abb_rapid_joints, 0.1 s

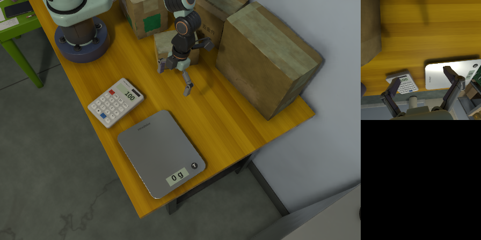R joints -34 39 -1 107 16 37 -80, 340 149 96, 7 -24 -97, 97 24 1, 92. Camera 734 -75 808, -36 23 -90, 51 86 2
MoveAbsJ [-34.1,39.1,-1.2,106.9,16.1,37.1,-79.9], vmax, fine, tool0;
g_MoveTo 92.0;

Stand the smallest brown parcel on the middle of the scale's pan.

MoveAbsJ [-29.6,32.1,4.9,112.7,9.3,37.6,-66.9], vmax, fine, tool0;
